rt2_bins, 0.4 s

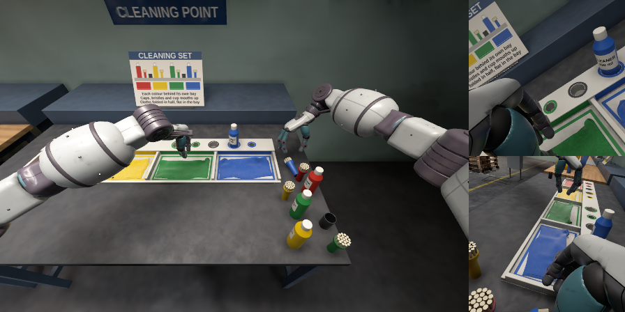R 763 -271 105, -38 -3 -92, 2 100 -5, 53, tips 22 21 153, 30 95 155, 6 95 154. L 718 210 135, 0 0 -100, -100 0 0, 19, tips 21 -38 154, 30 -78 155, 6 -78 155. Base. Head 0 46. Camera 200 0 636, 70 0 -72, 0 -100 0

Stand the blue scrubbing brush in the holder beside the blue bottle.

0 120 125 109 137 145 169 145 128 128 128 128 128 128 128 128 128 128 128 128 128 128 128 214 128 128 128 128 128 128 128 128 128 128 128 128 128 128
